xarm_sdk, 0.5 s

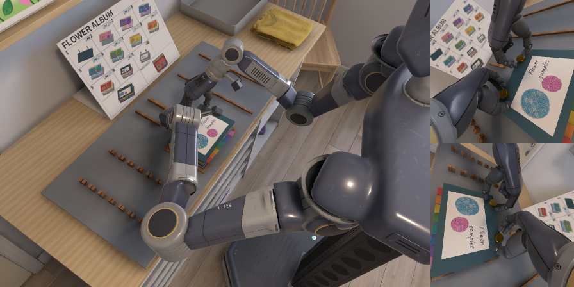R 539 -62 86, 0 0 -100, 57 82 0, 34, tips 15 22 124, 24 71 125, 6 71 125, -10 40 65, -22 39 59. L 534 50 84, -1 0 -100, -80 60 1, 34, tips 15 -22 124, 23 -71 125, 6 -71 125, -10 -41 65, -21 -39 59. Base. Camera 161 547 941, 24 -51 -83, -85 -53 7
right.set_servo_cartesian([538.6, -61.8, 85.6, 179.8, 0.0, 145.3])
right.set_gripper_position(300)
right.move_thumb(15.2, 22.1, 124.5)
right.move_index(23.9, 70.8, 125.3)
right.move_middle(5.9, 71.2, 125.5)
right.move_ring(-10.1, 40.0, 65.3)
right.move_little(-21.7, 39.4, 58.7)
left.set_servo_cartesian([534.3, 50.0, 83.9, 179.6, -0.4, -126.7])
left.set_gripper_position(299)
left.move_thumb(14.7, -22.5, 123.9)
left.move_index(23.4, -71.4, 125.1)
left.move_middle(6.0, -71.0, 124.9)
left.move_ring(-9.7, -40.6, 65.2)
left.move_little(-21.4, -39.3, 59.2)
base.move(0.0, 0.0, 0.0)

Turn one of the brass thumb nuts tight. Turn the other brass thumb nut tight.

right.set_servo_cartesian([539.0, -61.8, 85.9, 179.7, 0.5, 194.9])
right.set_gripper_position(199)
right.move_thumb(15.3, 28.3, 124.5)
right.move_index(23.8, 65.8, 125.3)
right.move_middle(5.8, 64.9, 125.5)
right.move_ring(-10.1, 40.0, 65.4)
right.move_little(-21.7, 39.5, 59.3)
left.set_servo_cartesian([536.3, 49.9, 83.9, 179.8, 0.0, -76.8])
left.set_gripper_position(225)
left.move_thumb(14.7, -26.5, 123.9)
left.move_index(23.4, -67.4, 125.1)
left.move_middle(6.0, -67.0, 124.9)
left.move_ring(-9.7, -40.6, 65.3)
left.move_little(-21.2, -39.3, 59.0)
base.move(0.0, 0.1, 0.0)
